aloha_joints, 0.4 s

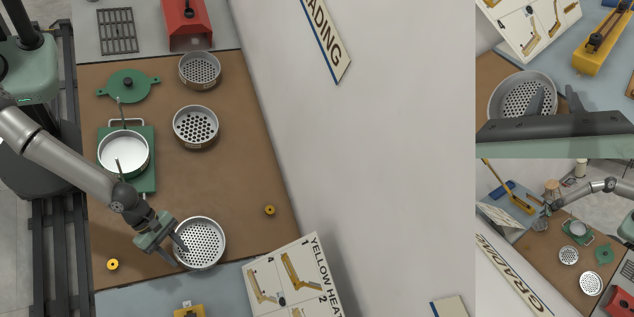R joints -19 73 41 50 106 -18 37, 755 516 86, 62 52 -59, 64 -76 0, 37. Torso joints 505. Base. Camera 1002 479 1149, -42 22 -88, 23 96 13
[-0.332, 1.269, 0.714, 0.874, 1.852, -0.313, 0.649, 0.34, 0.505, 0.000, 0.000, 0.000]

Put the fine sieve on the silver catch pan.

[-0.346, 1.322, 0.738, 0.809, 1.862, -0.322, 0.600, 0.34, 0.505, 0.000, 0.000, 0.000]
